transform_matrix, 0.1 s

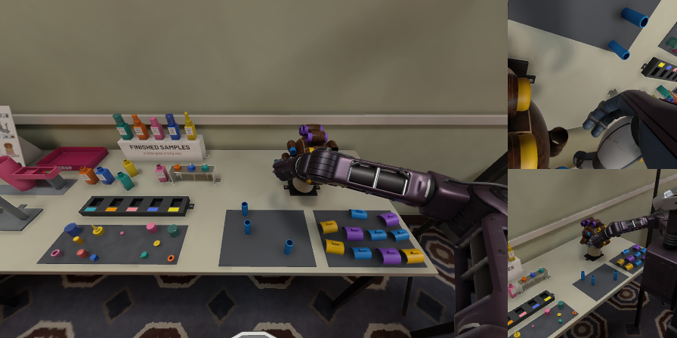R 588 -112 953, 96 -11 -26, -10 73 -67, 26, tips 13 20 104, 20 59 105, 5 59 105, -8 34 53, -18 34 47. Base. Head 0 42. Camera 135 -3 1336, 74 -1 -67, -1 -100 0
matrix: -0.260 -0.101 0.960 0.588 -0.673 0.732 -0.105 -0.112 -0.692 -0.674 -0.258 0.953; gripper: 0.026; thumb: 0.013 0.020 0.104; index: 0.020 0.059 0.105; middle: 0.005 0.059 0.105; ring: -0.008 0.034 0.053; little: -0.018 0.034 0.047
base: 0.000 0.000 0.000
head: -0.008 0.733

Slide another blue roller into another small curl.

matrix: -0.408 -0.143 0.902 0.580 -0.600 0.787 -0.147 -0.096 -0.689 -0.601 -0.406 0.943; gripper: 0.025; ring: -0.008 0.034 0.055; little: -0.017 0.033 0.050
